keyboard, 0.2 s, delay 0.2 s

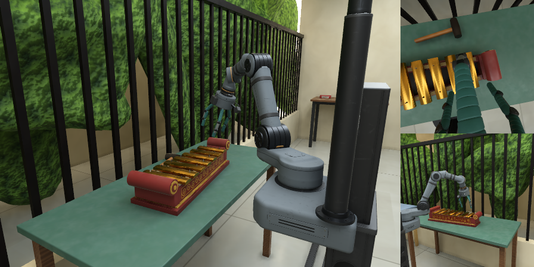R 63 317 1378, -31 93 19, 0 -20 98, 111. Base. Camera 526, 0 24 97, 100 1 0

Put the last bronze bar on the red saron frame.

> d3 r6 s5 l1 z17
